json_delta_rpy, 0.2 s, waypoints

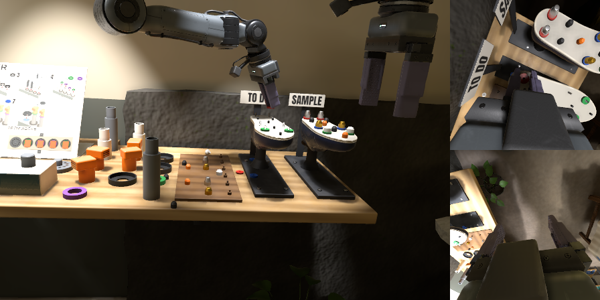R 525 -100 286, 0 0 -100, 0 -100 0, 94. L 474 429 206, 40 10 -91, 26 -97 1, 21. Base. Camera 239 -600 345, 10 96 -27, 99 -8 6

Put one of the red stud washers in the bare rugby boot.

{"right": {"position": {"x": -0.2, "y": -0.3, "z": 0.0}}, "left": {"position": {"x": -0.3, "y": -0.6, "z": -4.3}, "rotation": {"roll": 0.0, "pitch": -0.2, "yaw": -0.2}, "grip": 0.18}}
